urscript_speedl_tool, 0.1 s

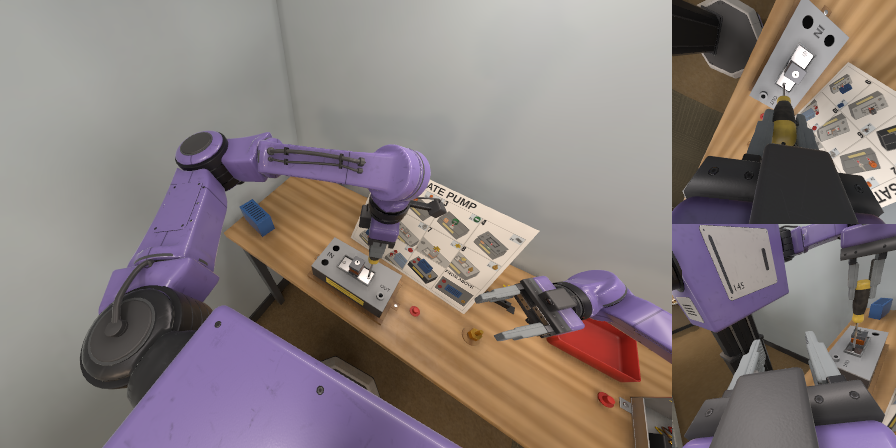R 290 429 113, -98 6 -17, -17 0 99, 56. L 93 432 265, 1 100 1, 21 -1 98, 28. Base. Camera 690, 0 80 60, 100 0 0

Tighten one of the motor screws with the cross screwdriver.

speedl(in_tool([0.000, 0.000, 0.000, 0.00, 0.00, 0.00]), a=5) # right
rq_move(104) # right
speedl(in_tool([0.000, 0.000, 0.000, -0.02, -0.01, 1.82]), a=5) # left
rq_move(255) # left
set_base([0.000, 0.000, 0.00])
